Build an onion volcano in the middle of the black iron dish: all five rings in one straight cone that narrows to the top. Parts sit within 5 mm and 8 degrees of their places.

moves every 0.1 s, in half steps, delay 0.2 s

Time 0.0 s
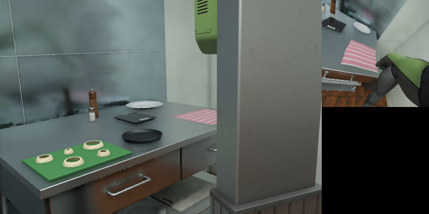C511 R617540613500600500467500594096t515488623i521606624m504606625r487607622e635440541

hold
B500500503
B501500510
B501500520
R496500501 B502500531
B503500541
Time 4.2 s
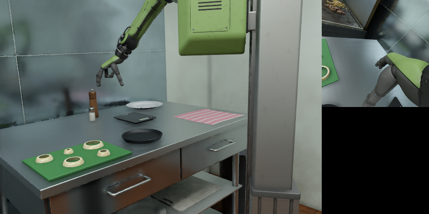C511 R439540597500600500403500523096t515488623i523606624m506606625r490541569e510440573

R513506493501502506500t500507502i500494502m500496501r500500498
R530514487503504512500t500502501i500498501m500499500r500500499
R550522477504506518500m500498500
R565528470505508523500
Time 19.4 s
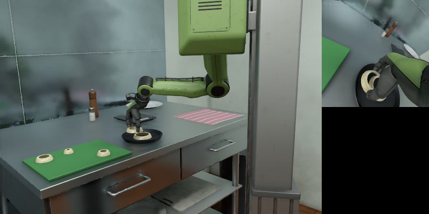C511 R469587570499600500454500589059t515510624i523584626m506584626r490542559e554537538

R523510532500520500500
R512508518
hold
hold
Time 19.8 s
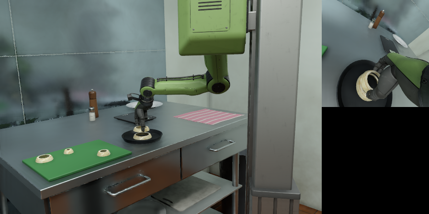C511 R475589578500600500472500596059t515510624i523584626m506584626r490542559e556534543

R500498500500500500500
R500500500
R500510498500494500500
R498520498500490500500
R500522498500488500500
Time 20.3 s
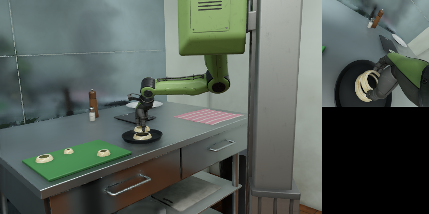C511 R475589578500600500472500596059t515510624i523584626m506584626r490542559e556533543

R500518500500490500500
R500512500
R500506500500496500500t501504500i500498500
Rt500501500i500499500m500499500
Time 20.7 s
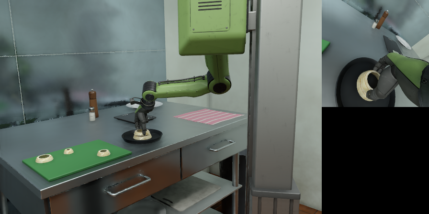C511 R475593578500600500465500594059t515510624i523584626m506584626r490542559e557534542

R500502500t500499500i500501500m500501500
Rt500498500i500502500m500503500
Rt500497500i500504500m500504500
Rt500496500i500505500m500505500
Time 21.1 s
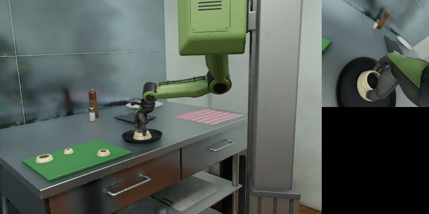C511 R475594578500600500463500593062t515508624i523585626m506585626r490542559e557534542

Rt500495500i500505500m500504500r500499503
Rm500503500r500499505
Rr500499505
hold
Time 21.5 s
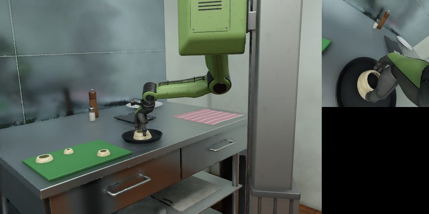C511 R475594578500600500463500593072t515504625i524590626m507591626r490541561e557534542

Rr500499502
hold
Rr500500501
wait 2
R500484500500508500500
R498468498500512500500
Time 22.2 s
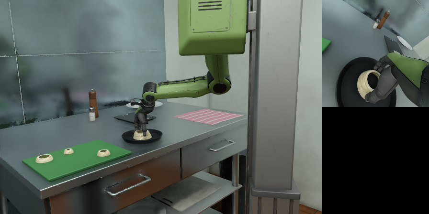C511 R475594578500600500463500593074t515502625i524591626m507591626r490540566e557534542

R485460489
R473464477500496500500
R454474465500480500500
R441484455500466500500
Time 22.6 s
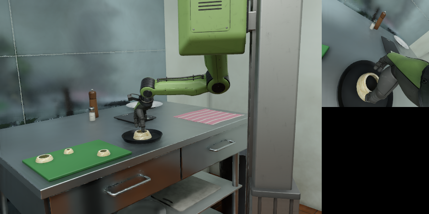C511 R473588577500600500468500595074t515502625i524591626m507591626r490540566e556534543

R434494451500462500500
R432500449500462500500
R427502446500462500500
R424502443500462500500
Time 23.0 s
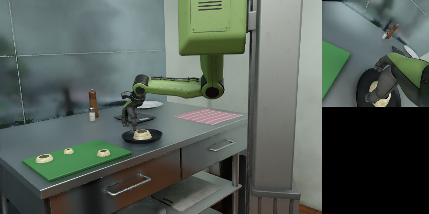C511 R461585568500600500448500585074t515502625i524591626m507591626r490540566e550538538

R419502438500464500500
R417502436500464500500
R414502435500466500500
R414502435500466500500
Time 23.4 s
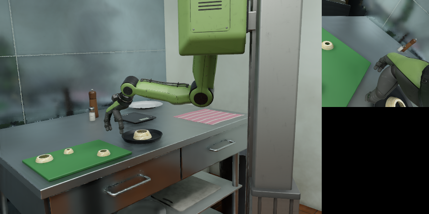C511 R445586556500600500427500568074t515502625i524591626m507591626r490540566e538544528

R412502433500468502500
R412502433500468502500
R414502435500470500500
R414502435500472500500
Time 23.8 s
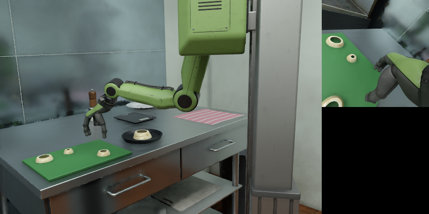C511 R427586543500600500413500549074t515502625i524591626m507591626r490540566e522546518

R414502435500474500500
R414500435500474500500
R414500435500474502500
R416502434500476502500
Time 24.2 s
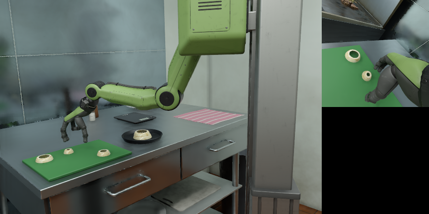C511 R409587530501600500405500530074t515502625i524591626m507591626r490540566e506543509

R421504437500480500500
R429506444500482500500
R446512458500488500500
R466514475500492502500
